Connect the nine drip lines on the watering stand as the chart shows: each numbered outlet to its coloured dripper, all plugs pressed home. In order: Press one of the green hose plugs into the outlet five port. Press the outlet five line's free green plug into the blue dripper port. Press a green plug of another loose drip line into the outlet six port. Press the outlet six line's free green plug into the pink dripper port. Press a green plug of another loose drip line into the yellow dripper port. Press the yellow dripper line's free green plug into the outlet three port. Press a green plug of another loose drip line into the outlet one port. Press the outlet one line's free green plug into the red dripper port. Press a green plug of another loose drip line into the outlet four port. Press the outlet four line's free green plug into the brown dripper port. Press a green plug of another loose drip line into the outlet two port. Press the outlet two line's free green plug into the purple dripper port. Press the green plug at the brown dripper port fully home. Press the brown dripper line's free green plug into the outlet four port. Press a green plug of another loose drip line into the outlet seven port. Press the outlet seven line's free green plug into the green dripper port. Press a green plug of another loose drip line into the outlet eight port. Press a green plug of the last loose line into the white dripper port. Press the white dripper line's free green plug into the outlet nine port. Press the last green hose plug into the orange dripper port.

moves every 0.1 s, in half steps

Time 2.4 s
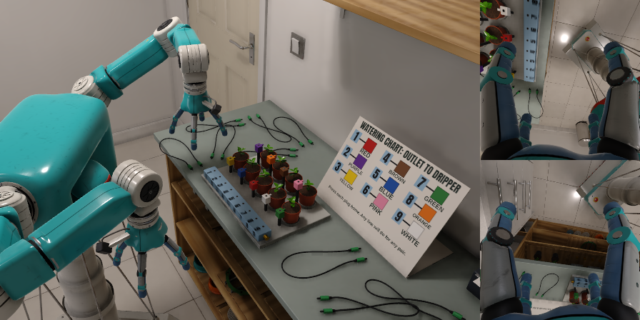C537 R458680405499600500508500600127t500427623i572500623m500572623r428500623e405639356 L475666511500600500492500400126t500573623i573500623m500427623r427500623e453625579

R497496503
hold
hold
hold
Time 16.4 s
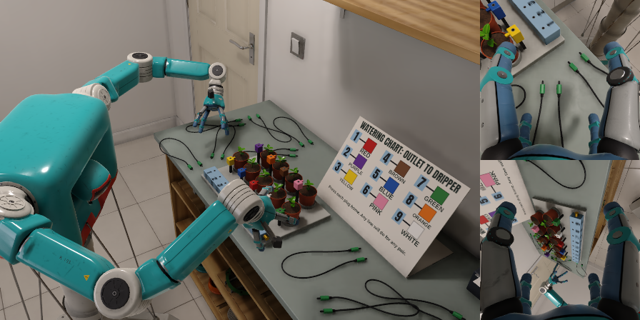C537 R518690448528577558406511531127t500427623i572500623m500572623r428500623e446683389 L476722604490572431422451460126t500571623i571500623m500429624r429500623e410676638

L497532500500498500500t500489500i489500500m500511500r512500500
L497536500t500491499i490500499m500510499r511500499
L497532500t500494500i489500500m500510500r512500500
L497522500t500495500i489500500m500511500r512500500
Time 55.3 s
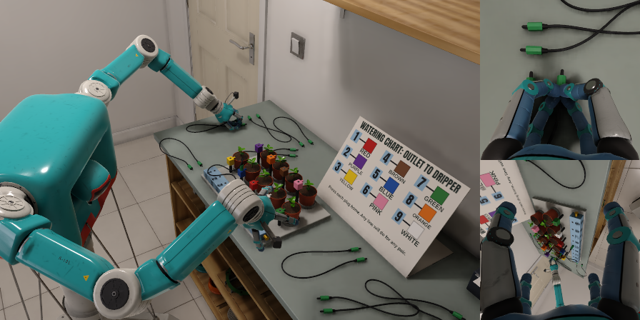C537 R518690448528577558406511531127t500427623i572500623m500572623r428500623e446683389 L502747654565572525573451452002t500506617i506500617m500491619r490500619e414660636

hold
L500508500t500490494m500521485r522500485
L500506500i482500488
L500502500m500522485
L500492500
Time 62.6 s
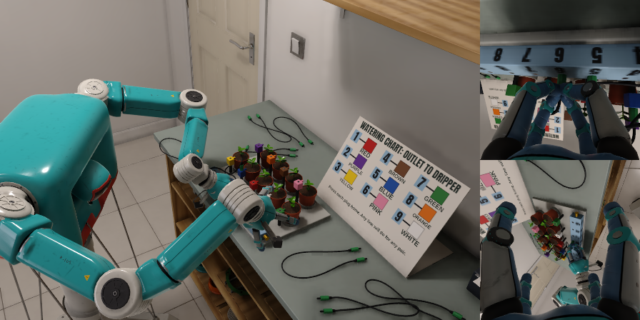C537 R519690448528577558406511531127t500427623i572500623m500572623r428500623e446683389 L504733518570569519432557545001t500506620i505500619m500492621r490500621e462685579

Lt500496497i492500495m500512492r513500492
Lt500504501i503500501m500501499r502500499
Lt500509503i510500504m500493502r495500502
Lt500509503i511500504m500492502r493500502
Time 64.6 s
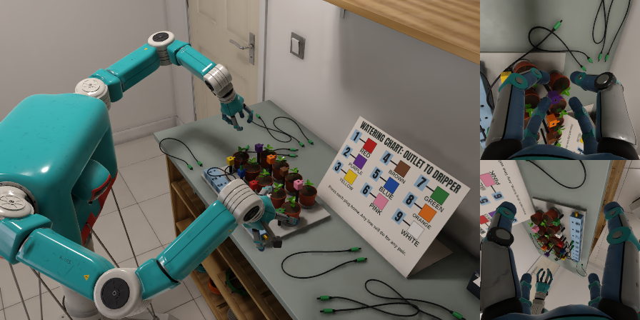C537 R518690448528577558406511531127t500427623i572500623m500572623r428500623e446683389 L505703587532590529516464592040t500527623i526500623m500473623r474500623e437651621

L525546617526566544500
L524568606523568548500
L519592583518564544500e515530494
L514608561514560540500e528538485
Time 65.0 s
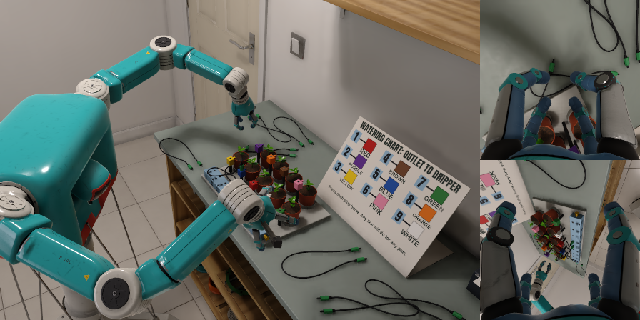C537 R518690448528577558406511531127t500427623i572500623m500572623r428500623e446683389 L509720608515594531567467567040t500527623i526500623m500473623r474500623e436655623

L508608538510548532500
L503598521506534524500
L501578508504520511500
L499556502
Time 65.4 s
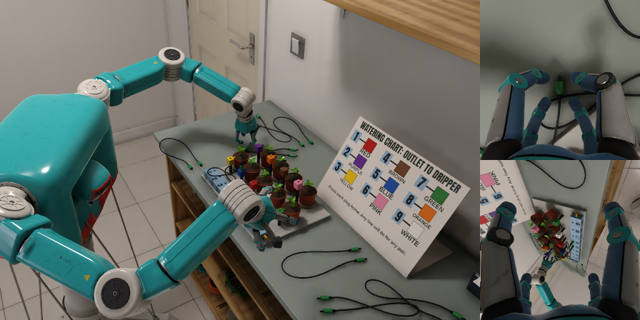C537 R519690448528577558406511531127t500427623i572500623m500572623r428500623e446683389 L510739612508594533584476549040t500527623i526500623m500473623r474500623e442665619

L497528500
hold
hold
hold
L500500500t500496499i496500499m500504499r505500499
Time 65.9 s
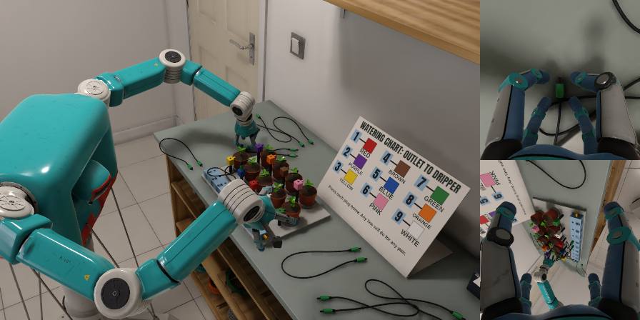C537 R518690448528577558406511531127t500427623i572500623m500572623r428500623e446683389 L510742612508594533584475549040t500526623i526500623m500473623r474500623e442667619

L499504502t500490496i486500495m500514495r514500495
L499508502500498503500t500496498i494500498m500506498r506500498
L499508502t500501501i501500501m500499501r498500501
L500510500
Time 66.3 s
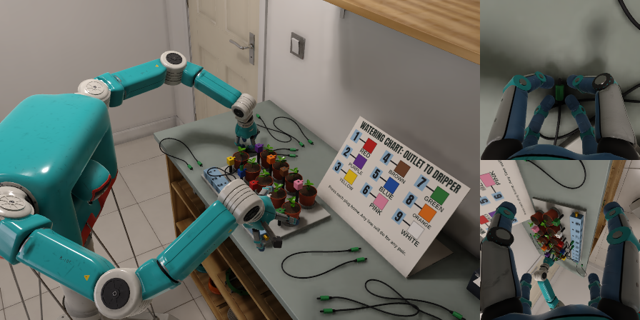C537 R519690448528577558406511531127t500427623i572500623m500572623r428500623e446683389 L510744613507594533584476550030t500522622i520500622m500479622r479500622e443668618

L499508502
L499508502
L499508502
L498510499
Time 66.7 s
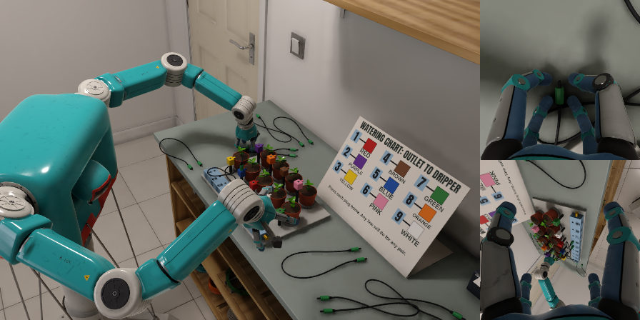C537 R518690448528577558406511531127t500427623i572500623m500572623r428500623e446683389 L510746613507594533583476550033t500524623i523500623m500477623r477500623e443669618

L497496500
L497496500
hold
hold
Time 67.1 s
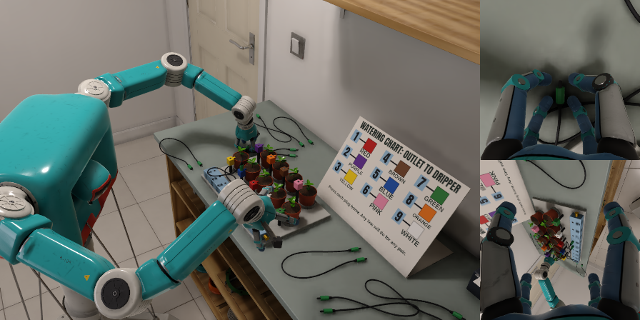C537 R518690448528577558406511531127t500427623i572500623m500572623r428500623e446683389 L510746613507594533584476550034t500524623i523500623m500477623r477500623e443669618

hold
hold
L499498502t500498500i498500500m500501500r501500500
L499498504501500498500t500497499i496500499m500503499r503500499
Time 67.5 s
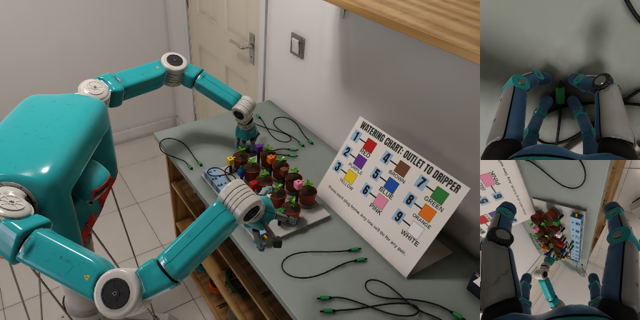C537 R518690448528577558406511531127t500427623i572500623m500572623r428500623e446683389 L510746613507594533584476550032t500523623i522500623m500477623r477500623e443669618

L499500504t500494498i491500497m500509497r509500497
Lt500491496i487500494m500513494r514500494
Lt500492497i489500495m500512495r512500495
L498498499t500501502i502500503m500495503r495500503
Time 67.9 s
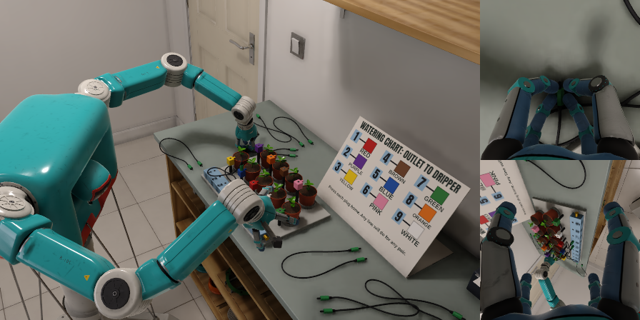C537 R518690448528577558406511531127t500427623i572500623m500572623r428500623e446683389 L510746613508594534583476550015t500514620i511500618m500486620r486500620e443669618

Lt500501503i504500504
Lt500501503i503500504
Lt500497501i498500501r497500501
L497498500t500495501i496500501
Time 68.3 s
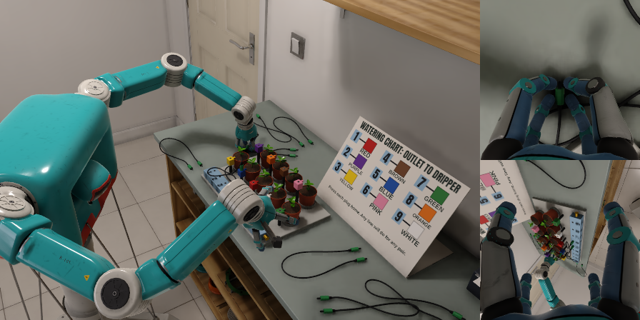C537 R518690448528577558406511531127t500427623i572500623m500572623r428500623e446683389 L510746613508594534583476550021t500515623i514500623m500481623r481500623e443669618

Lt500495500i496500501
Lt500494499i495500500
Lt500494499i494500499
Lt500495500i494500500
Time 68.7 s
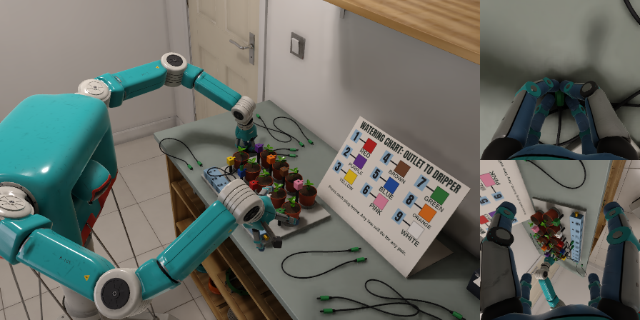C537 R518690448528577558406511531127t500427623i572500623m500572623r428500623e446683389 L510746613508594534583476550014t500508623i509500623m500481623r481500623e443669618

Lt500496500i494500499
Li494500499
Lt500497497i494500496m500504498r505500498
Lt500493495i490500493m500510496r510500496
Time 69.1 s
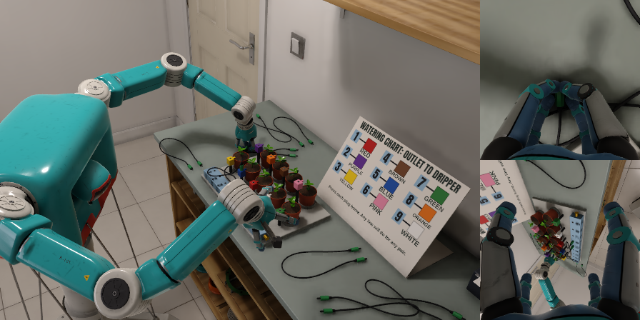C537 R518690448528577558406511531127t500427623i572500623m500572623r428500623e446683389 L510746613507594534583476550011t500506623i506500623m500482622r482500622e443669618

Lt500491494i486500490m500513494r513500494
Lt500496498i494500496m500505498r505500498
hold
Li493500496m500503499r504500499
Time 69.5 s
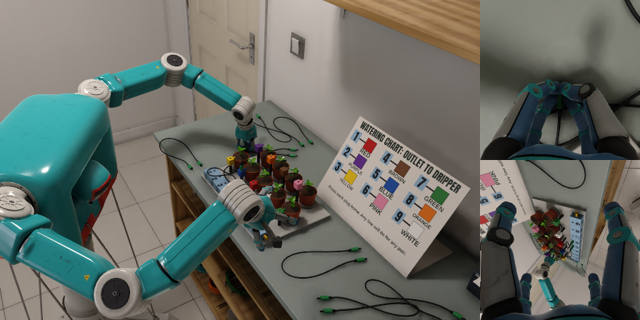C537 R518690448528577558406511531127t500427623i572500623m500572623r428500623e446683389 L510747613507594534583476550007t500506622i506500622m500485621r485500621e443670618

L499492502
L499486502t500495497
Lt500496498i494500497m500502499r503500499
L498492499t500497498i495500497m500501499r501500499
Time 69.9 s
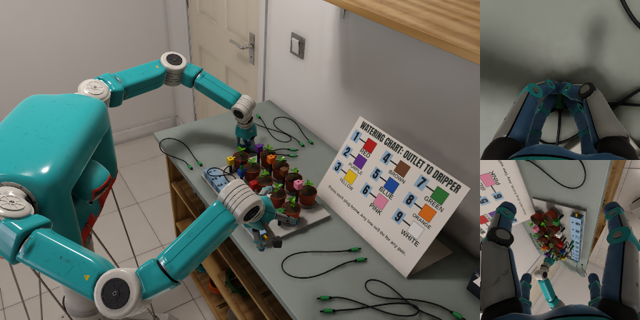C537 R518690448528577558406511531127t500427623i572500623m500572623r428500623e446683389 L510745613507594534583476550008t500506623i506500623m500485621r485500622e443669618

hold
hold
L464492512
L432490522500498500500m500502500
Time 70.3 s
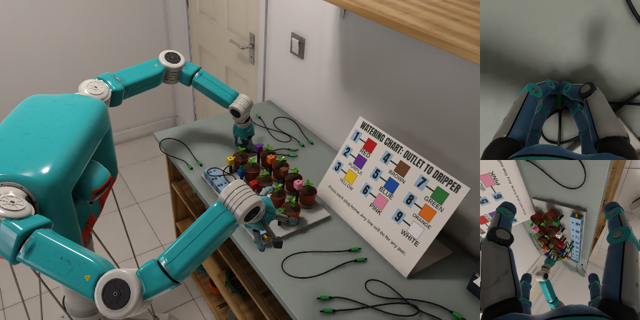C537 R519690448528577558405511531127t500427623i572500623m500572623r428500623e446683389 L506744615507594534583476550009t500507622i507500622m500485621r484500621e441668620

L439496527
L468506523
L490508512t500496498i493500497m500503499r503500499
L496506505t500495497i492500496m500505498r505500498
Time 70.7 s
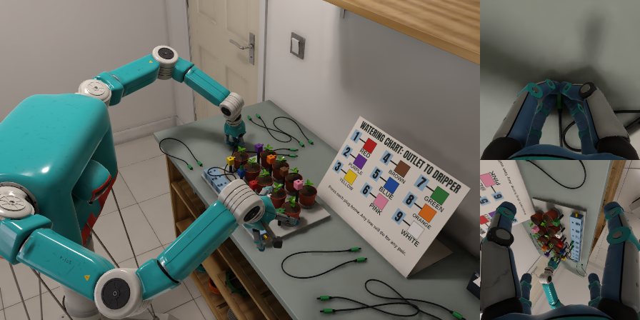C537 R519690448528577558405511531127t500427623i572500623m500572623r428500623e446683389 L499746618507594534583476550009t500507622i506500623m500485622r484500621e434666625

Lt500494497i490500495m500506497r506500497
Lt500493496i489500493m500507496r507500496
Lt500492496i488500493m500508496r508500496
Lt500494496i490500494m500506497r506500497
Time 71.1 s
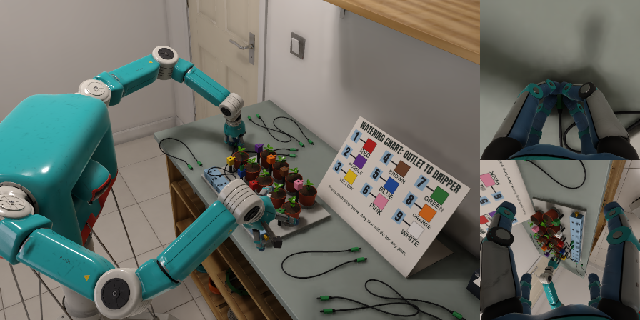C537 R519690448528577558406511531127t500427623i572500623m500572623r428500623e446683389 L499746619507594534583476550007t500506622i506500622m500486621r486500621e434666625

Lt500498498i495500496m500504499r504500499
L497496500t500505500i503500499m500501501r501500501
L497490500t500514501i515500501m500493502r493500502
L499480502t500509501i510500501m500498502r498500502
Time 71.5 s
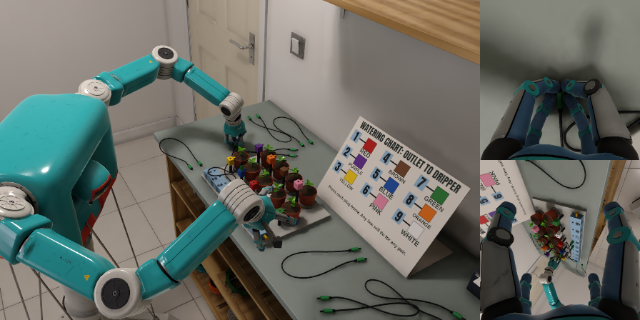C537 R519690449528577558406511531127t500427623i572500623m500572623r428500623e446683389 L499745619507594534583476550018t500514623i512500622m500483623r483500622e434666625

L500472500t500514501i516500501m500490501r490500501
L497470500500498500500t500510501i512500501m500491501r491500501
L497478500t500508500m500492500
Lt500504500r496500500
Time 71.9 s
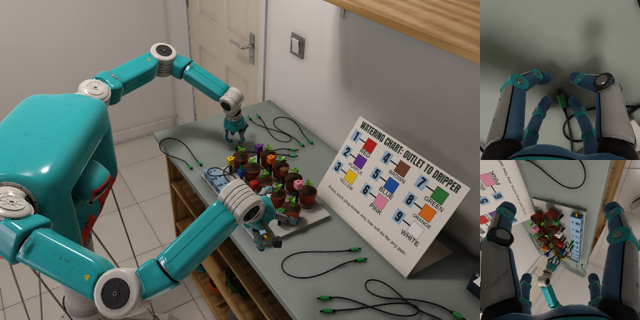C537 R518690448528577558406511531127t500427623i572500623m500572623r428500623e446683389 L499740619507594534583476551038t500526623i525500623m500474624r474500623e433664626

hold
hold
hold
hold
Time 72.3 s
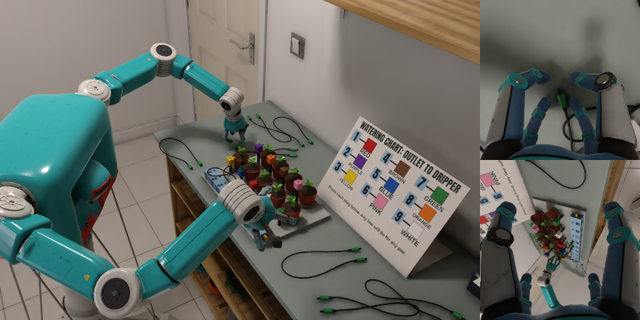C537 R518690448528577558406511531127t500427623i572500623m500572623r428500623e446683389 L499740619507594534583476551040t500527623i526500623m500473623r473500623e433664626

hold
L497498500
hold
hold
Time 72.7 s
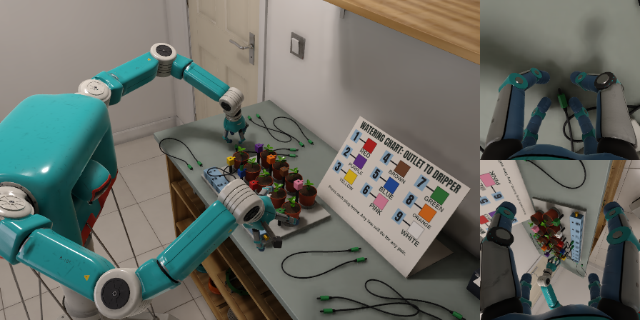C537 R518690448528577558406511531127t500427623i572500623m500572623r428500623e446683389 L499741619507594534583476551040t500527623i526500623m500473623r473500623e433664626

hold
L498498493508494499500
L500500484518486500500
L500500474528480500500
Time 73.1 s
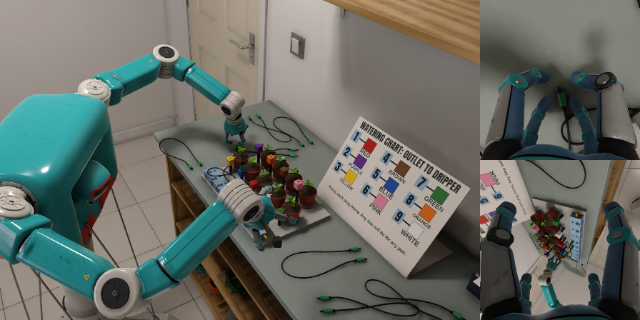C537 R518690449528577558406511531127t500427623i572500623m500572623r428500623e446683389 L499741617504590542579471554040t500527623i526500623m500473623r473500623e436665624

L500500469536474501500
L500500469538474498500
L502500473534478497500
L500500482528482497500
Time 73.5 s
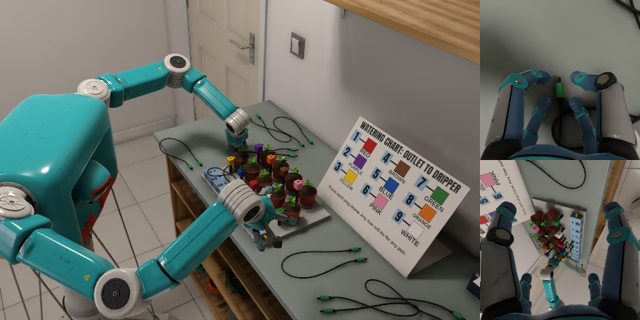C537 R519690448528577558406511531127t500427623i572500623m500572623r428500623e446683389 L499741611496577564569456558040t500527623i527500623m500473623r473500623e446669615

L499498486520488498500
L499498492511494499500
hold
L497498500
